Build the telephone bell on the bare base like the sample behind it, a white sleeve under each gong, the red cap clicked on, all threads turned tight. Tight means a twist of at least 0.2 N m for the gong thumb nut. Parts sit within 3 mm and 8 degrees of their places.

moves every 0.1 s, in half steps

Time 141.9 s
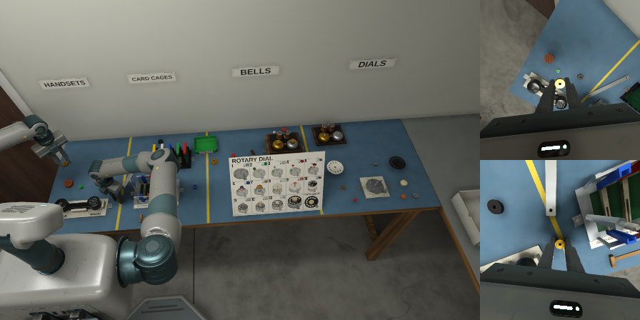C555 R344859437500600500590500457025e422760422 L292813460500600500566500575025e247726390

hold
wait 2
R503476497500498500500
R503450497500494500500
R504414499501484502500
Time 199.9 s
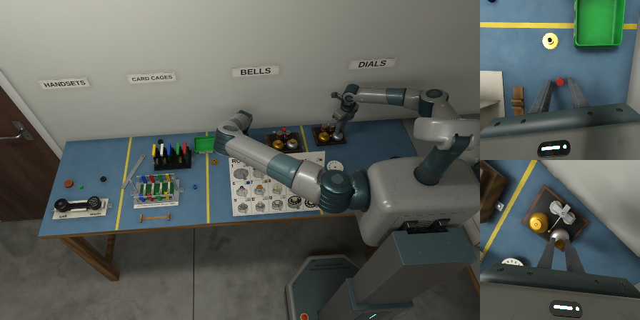C555 R623843531501600500582500557025e690748486 L483858504480598494475500597040e484745437

hold
L503498497
L503498497500500500460
hold
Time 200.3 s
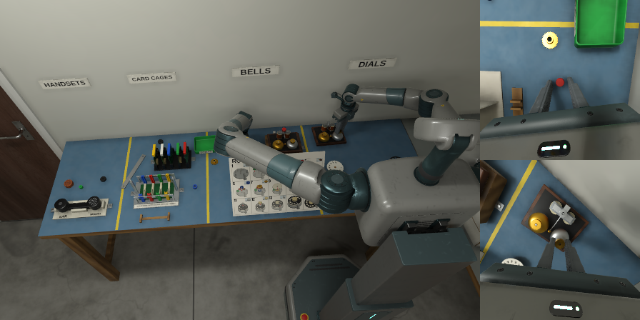C555 R623843531501600500582500557025e690748486 L483859504480598495475500597039e484745437

hold
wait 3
R500498497
R500500497
R500504497
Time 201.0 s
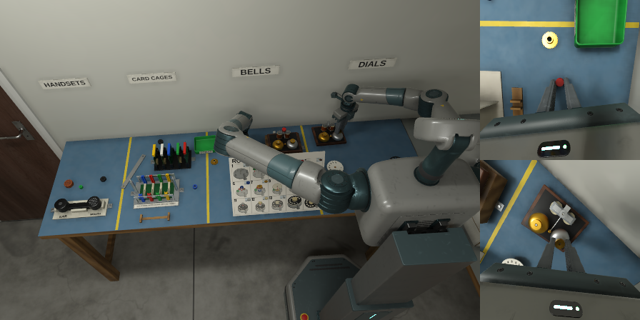C555 R623843531501600500582500557025e690748486 L483859504480598494475500597021e484745437

R502506499
R503506497
R503506497
hold
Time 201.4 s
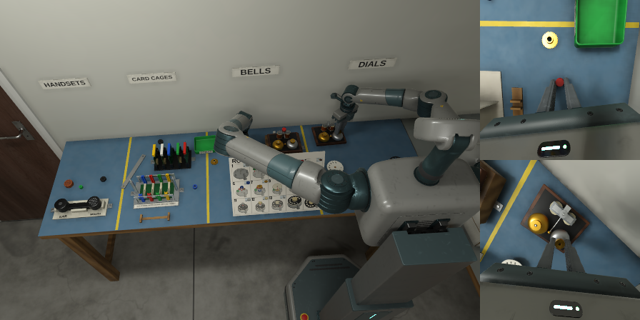C555 R623844531501600500582500557025e689749485 L483859504480598494475500597021e484745437

hold
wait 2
R503504497
R503508497
R503508497
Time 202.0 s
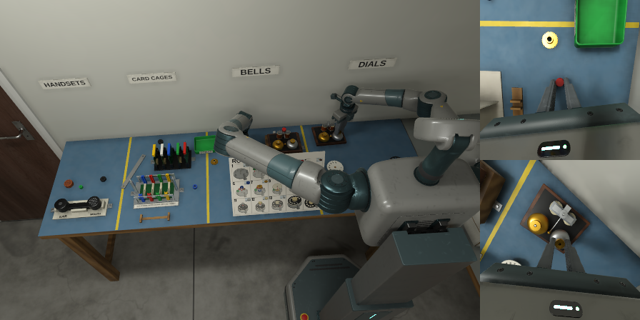C555 R623845531501600500582500557025e689750485 L483859504480598494475500597021e484745437

hold
hold
hold
R503500497500546500500
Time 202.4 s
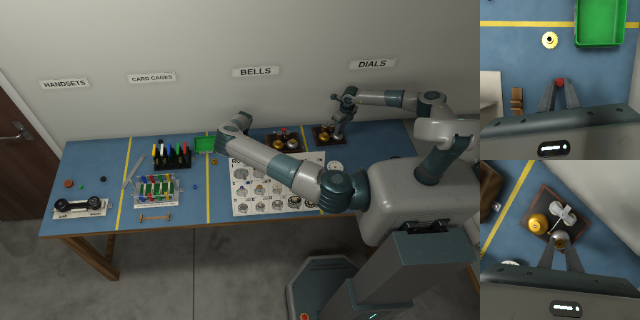C555 R623846531501600500582500557024e689750485 L483859504480598494475500597021e484745437

R503500497501590502500
R503500497501624502500
R500500497501634502500
R500500497500638500500
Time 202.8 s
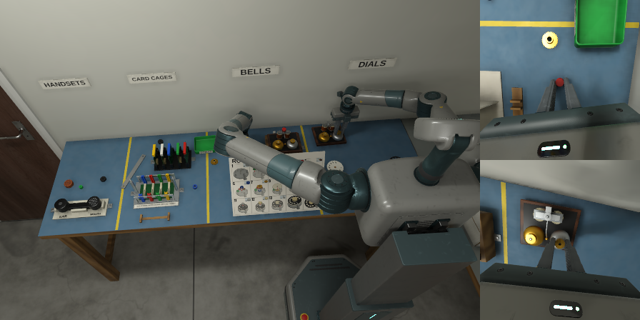C555 R623846532500600500600500503024e689751485 L483859504480598495475500597021e484745437

R500500497500640500500
R500500497500640500500
R500500497500640500500
R500500497500640500500
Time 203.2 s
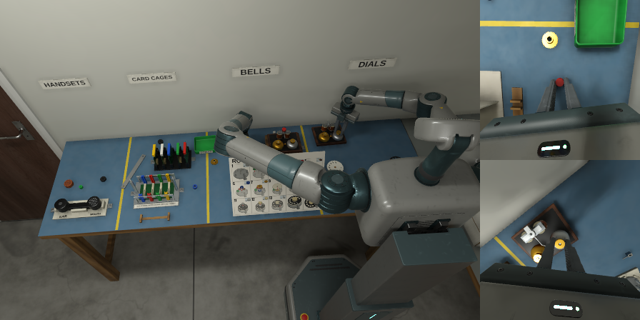C555 R623846531500600500579499438024e689752485 L483859504480598494475500597021e484745437

R500500497502640499500
R499500498502640499500
R499500498503640500500
R499500498501638502500
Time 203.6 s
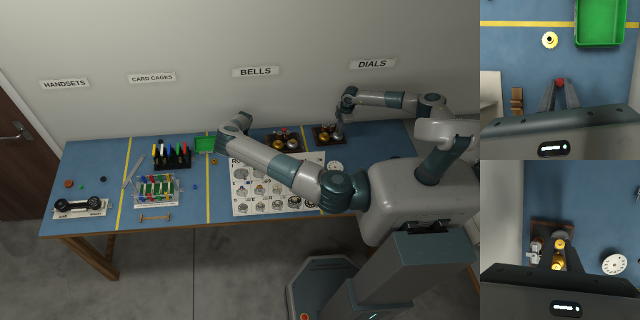C555 R623846531501600499500499400024e689752485 L483859504480598495475500597021e484745437

R499500498501638502500
R500500500503640500500e494502499
R500500500503640500500
R500500500503640500500
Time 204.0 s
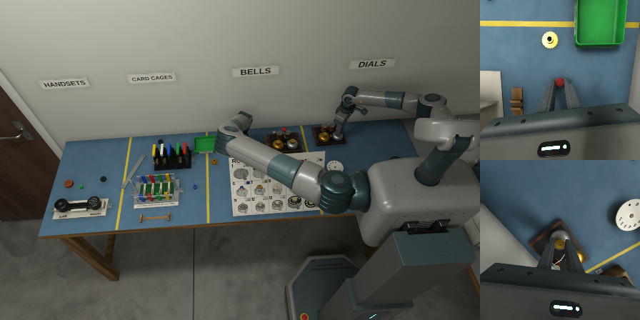C555 R623846531501600499436500423024e690753485 L483859504480598495475500597021e484745437

R500500500503640500500
R500500500503640500500
R500500500502640499500
R501500502502640499500
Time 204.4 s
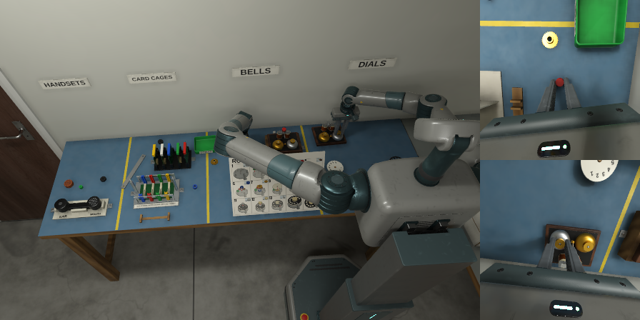C555 R623846531500600499400500502024e690754484 L483859504480598495475500597021e484745437

R501500502502640499500
R501500502502640499500
R501500502502640499500
R501500502502640499500
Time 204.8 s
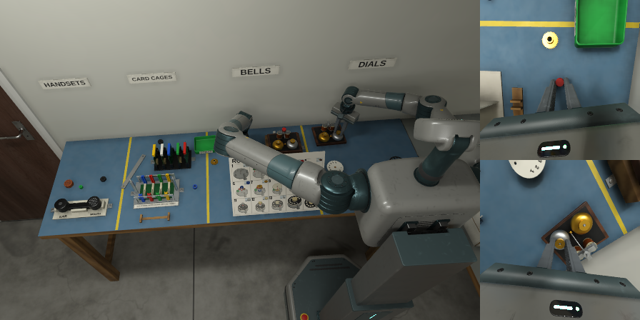C555 R623846531500600500425500566024e690755484 L483859504480598495475500597021e484745437

R503500500502640499500
R503500500502640499500
R503500500502632499500
R503498500500596500500
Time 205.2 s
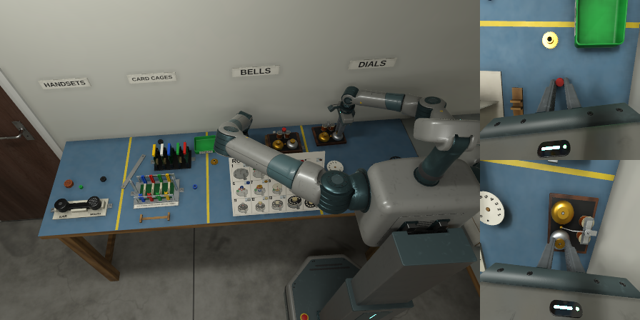C555 R623846531500600500504500600024e690757484 L483859504480598494475500597021e484745437

R502500499500552500511
hold
hold
hold
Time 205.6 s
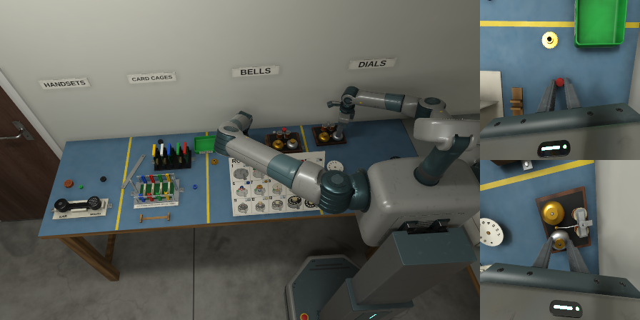C555 R623847531500600499526500596035e690757484 L483859504480598494475500597021e484745437

hold
R503496497
hold
hold
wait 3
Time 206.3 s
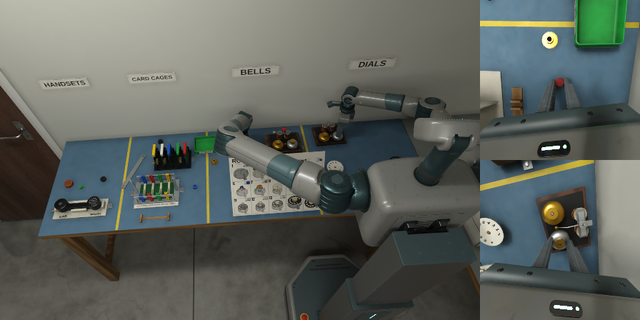C555 R623846531500600500526500597035e690757484 L483859504480598494475500597021e484745437

R505498496500494500500
R505498496500454500500
R505498496500410500500
R502498496500376500500
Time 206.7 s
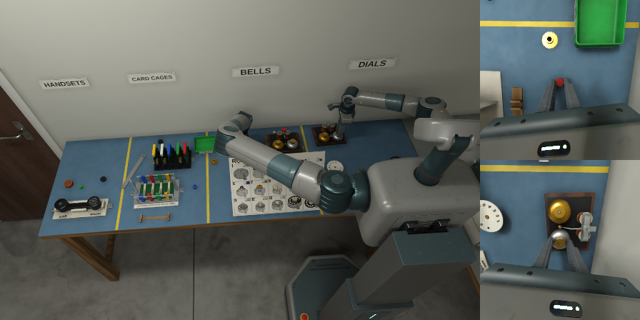C555 R623846531501600500497500600035e691757484 L483859504480598494475500597021e484745437

R500498497500362500500
R500498497500356500500
R502498496498356501500
R503498497498356501500
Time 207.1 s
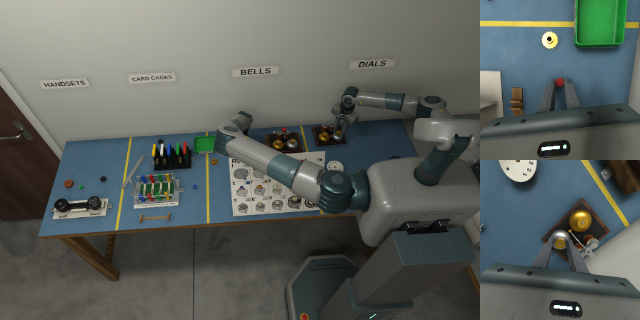C555 R623847531501600500425501566035e690756484 L483859504480598494475500597021e484745437

R503498497498356501500e491490502
R502498499501354502500
R502498499501354502500
R503498497500354500500
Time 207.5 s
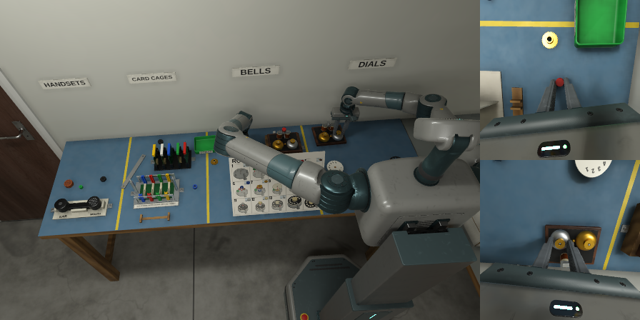C555 R623847531500600500401500489035e690754484 L483859504480598494475500597021e484745437

R503498497500356500500
R502498496500356500500
R502498496498356501500
R503498497498356501500
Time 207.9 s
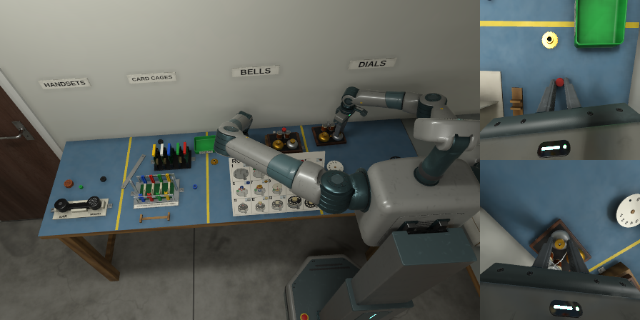C555 R623847531500600500440500420035e690753485 L483859504480598494475500597021e484745437

R502496499500356500500
R502496499500354500500
R500496497500354500500
R503498497500354500500
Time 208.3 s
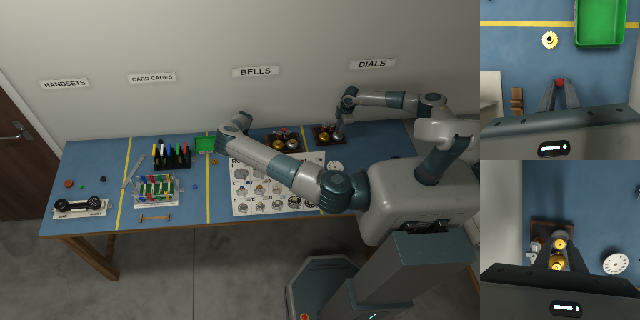C555 R623846531500600500519500402035e690752485 L483859504480598494475500597021e484745437

R503498497500356500500
R503498497500356500500
R503498497500356500500
R502498499499354498500
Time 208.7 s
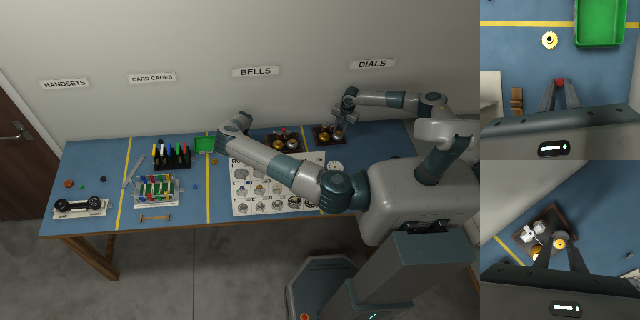C555 R623846531500600500585500447035e690752485 L483859504480598494475500597021e484745437

R503498497499354498500
R500498497500356500500
R503498497498356501500
R503498497498356501500
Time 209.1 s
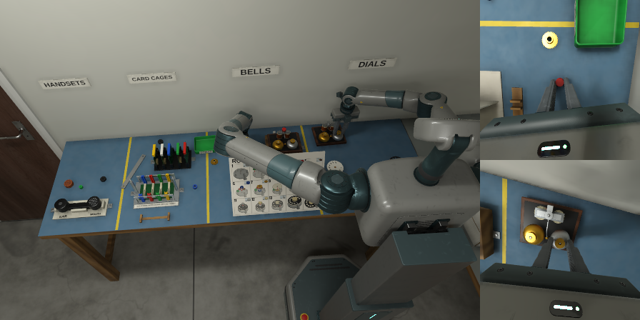C555 R623846531500600500596500527035e690751485 L483859504480598494475500597021e484745437

R503498497500362500500
R502498496500400500500
hold
R502498499500480500500
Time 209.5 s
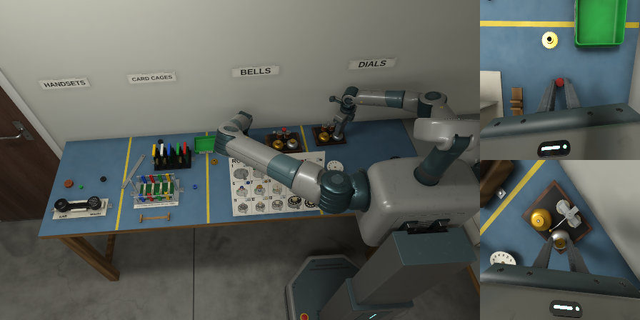C555 R623846531500600500569500572035e690751485 L483859504480598494475500597021e484745437

R502498499
hold
R503498497500500500464
hold
hold
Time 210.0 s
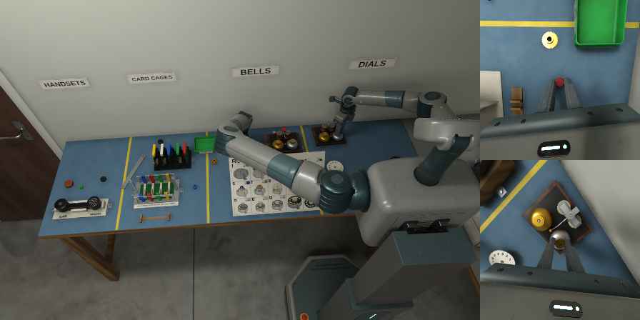C555 R623846531500600500568500573025e689751485 L483859504480598494475500597021e484745437

hold
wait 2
R503498497500546500500
R503498497500592500500
R503498497502628499500
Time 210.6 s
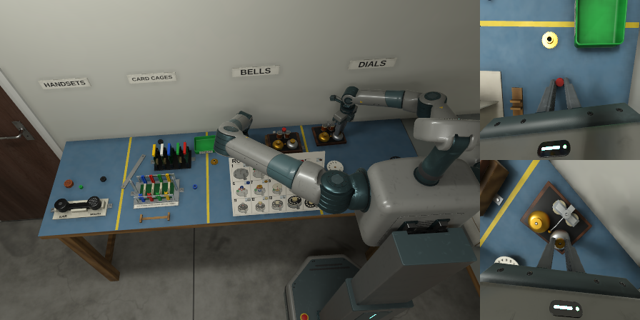C555 R623846531500600500582500558024e690751485 L483859504480598494475500597021e484745437

R503498497502640499500
R503498497502644499500e492498499
R503498497500644500500
R503498497500644500500
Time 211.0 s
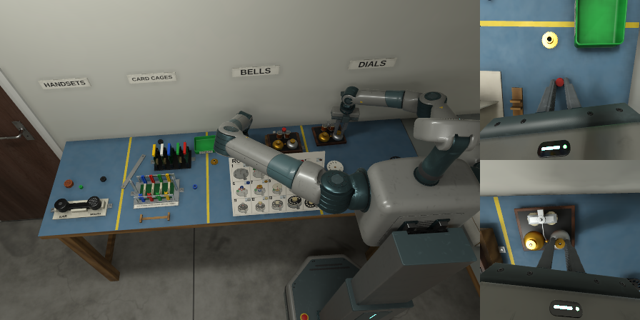C555 R623847531500600500600500491024e690751485 L483859504480598494475500597021e484745437

R503498497500646500500
R503498497502646499500
R503498497502646499500
R503498497502644499500
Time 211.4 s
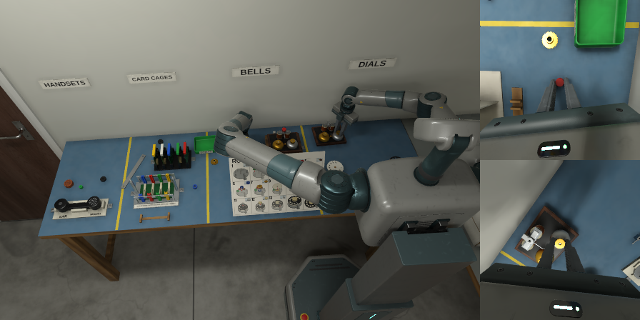C555 R623847531500600500561500420024e690751485 L483859504480598494475500597021e484745437

R503498497500644500500
R503498497500644500500
R503498497500646500500
R503498497500646500500
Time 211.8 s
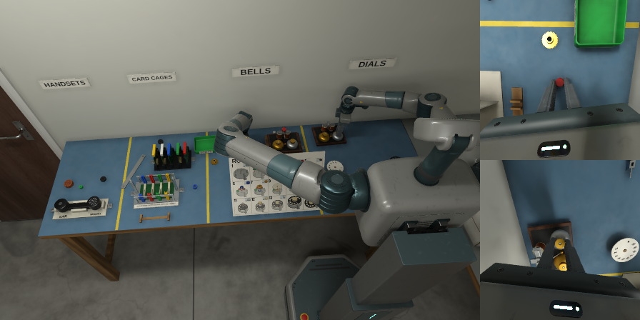C555 R623847531500600500483500401024e690752485 L483859504480598494475500597021e484745437

R503498497500646500500
R503498497502644499500
R503498497502644499500
R503498497502644499500
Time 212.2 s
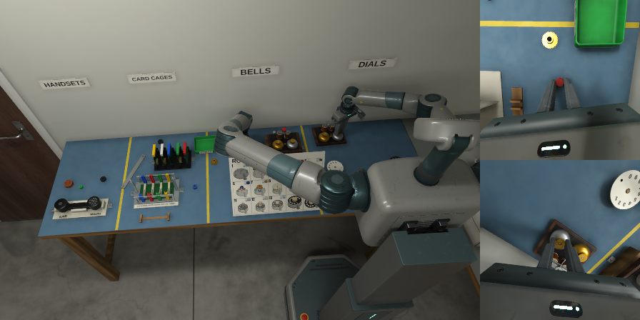C555 R623847531500600500411500455024e690754485 L483859504480598494475500597021e484745437

R503498497502646499500
R503498497502646499500
R503498497500646500500
R502498496500644500500e492502499
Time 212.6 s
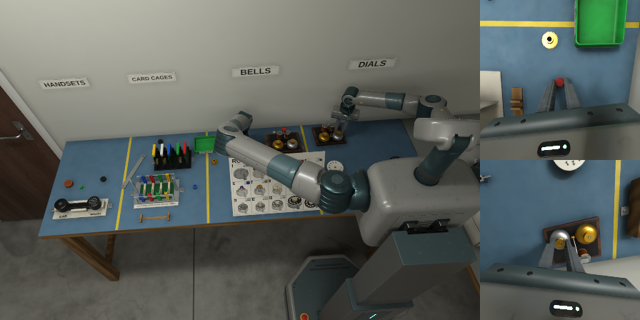C555 R623847531500600500407500536024e691755484 L483859504480598494475500597021e484745437

R502498496500644500500
R502498496500644500500
R502498496500646500500
R502498496500646500500
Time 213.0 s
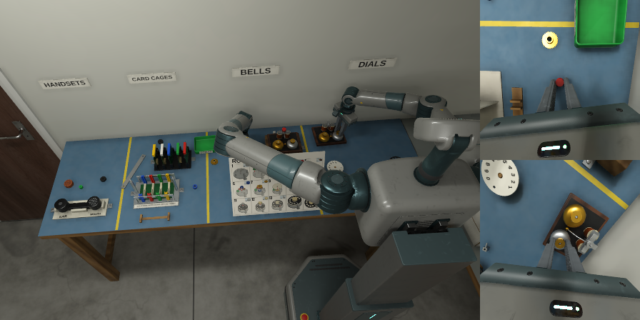C555 R623847531500600500453500588024e691755484 L483859504480598494475500597021e484745437

R503498497500638500500
R503498497500598500500
R503498497500554500511
hold
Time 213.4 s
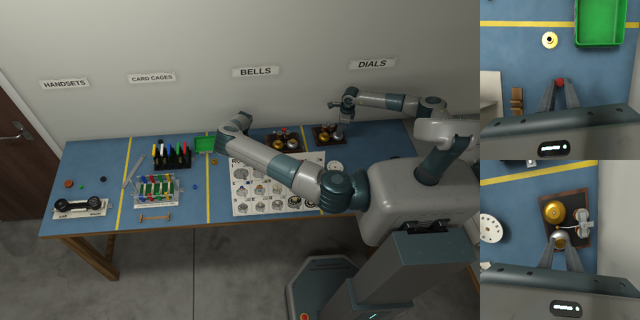C555 R623847531500600500524500597029e691756484 L483859504480598494475500597021e484745437

hold
hold
hold
R500498497500500500500
hold
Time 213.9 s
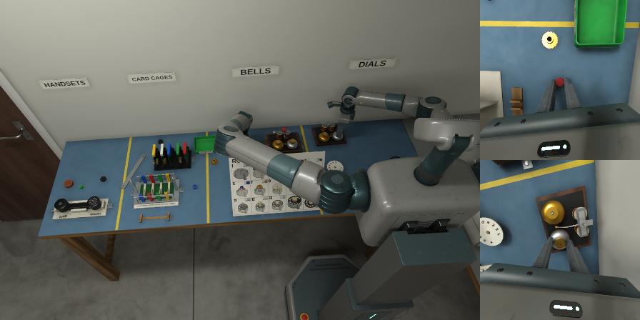C555 R623847531500600500526500597035e691757484 L483859504480598494475500597021e484745437

hold
hold
R503498497500454500500
R503498497500408500500
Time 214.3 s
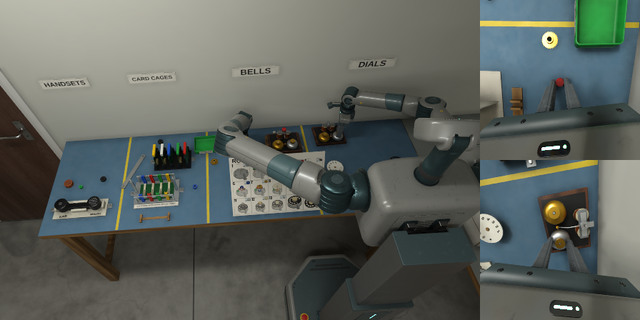C555 R623847531500600500515500599035e691756484 L483859504480598494475500597021e484745437

R503498497500372500500
R503498497500360500500
R502498496500356500500
R502496499500356500500
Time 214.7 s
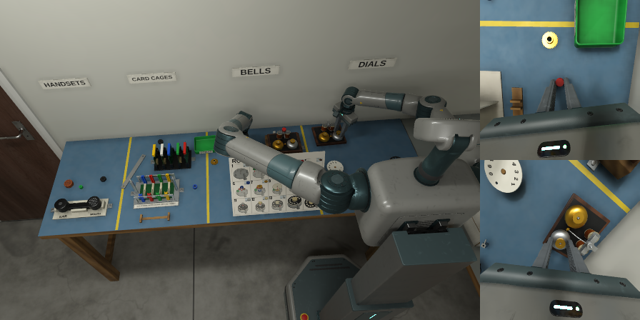C555 R623847531501600500440500580035e690755484 L483859504480598494475500597021e484745437

R502496499500356500500
R502496499500356500500
R503498497498356501500
R502498496498354501500
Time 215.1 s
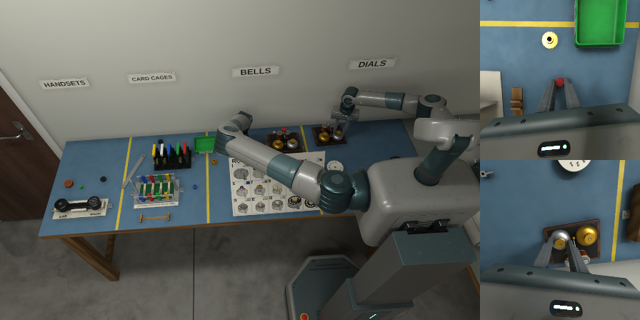C555 R623847531501600500401501511035e690754484 L483859504480598494475500597021e484745437

R503498497498354501500
R502498499500354500500
R502498499500356500500
R503498497500356500500
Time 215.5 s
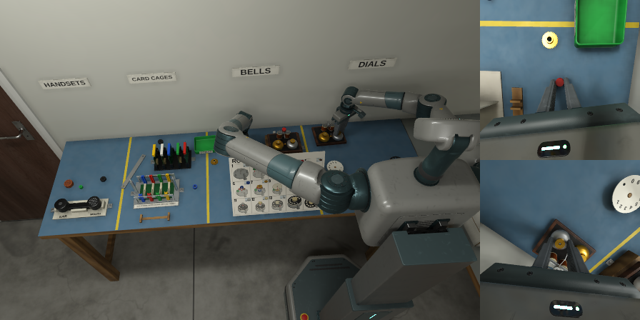C555 R623847531501600500425501434035e690753485 L483859504480598494475500597021e484745437

R503498497498356501500
R503498497498356501500
R503498497498356501500
R502498496500354500500
